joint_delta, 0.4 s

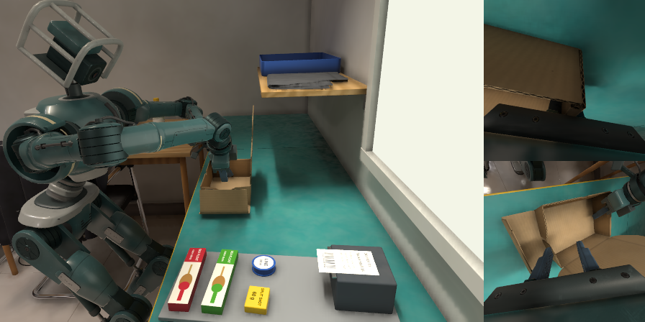R joints 105 28 -104 89 -53 58 -137, 484 -2 130, -6 55 -83, -11 83 55, 47. L joints 73 61 -84 126 53 -80 74, 449 238 20, 44 5 -90, -12 99 0, 9. Torso joints 252. Base. Camera 707 -949 539, -16 92 -36, 99 16 -4

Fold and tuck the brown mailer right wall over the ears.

R477609537508529551414487 L494499496500487508507497 B500500500
